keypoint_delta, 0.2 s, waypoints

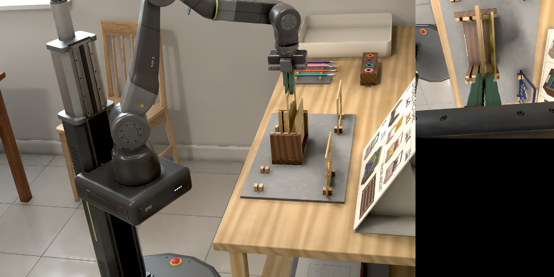R 158 795 1737, 0 100 0, 96 0 -26, 3. Base. Camera 1032, -5 47 88, 99 11 0

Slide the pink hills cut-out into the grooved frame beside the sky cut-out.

R500510501505499497496499499 B500500500
